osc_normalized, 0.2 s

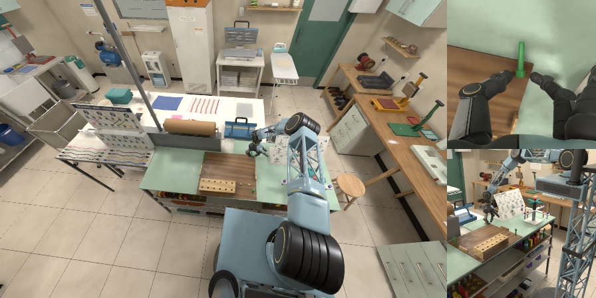R 814 72 940, 0 -1 -100, 25 -97 1, 33, tips 0 -29 176, 30 125 157, 0 27 178, -30 124 157. Base. Camera 13 215 2089, 58 10 -81, 16 -99 0

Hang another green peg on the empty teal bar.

[-0.009, -0.002, -0.059, 0.000, 0.000, 0.000, 0.56, 0.000, 0.000, 0.000, 0.000, 0.000, 0.000, 0.000, 0.000, 0.000, 0.000, 0.000, 0.000, 0.000, 0.000, 0.000]
